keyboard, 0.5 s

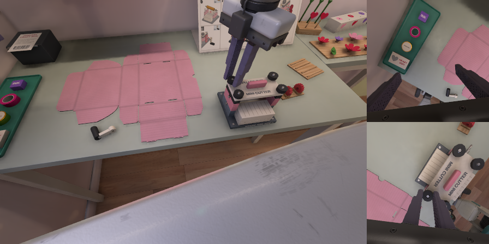R 132 281 323, 0 100 0, 56 0 -83, 23. L -443 172 282, 0 100 0, 65 0 76, 128. Base. Head -20 57. Camera 390, 0 84 54, 100 0 0

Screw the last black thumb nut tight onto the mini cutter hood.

R> f1 e26 x23
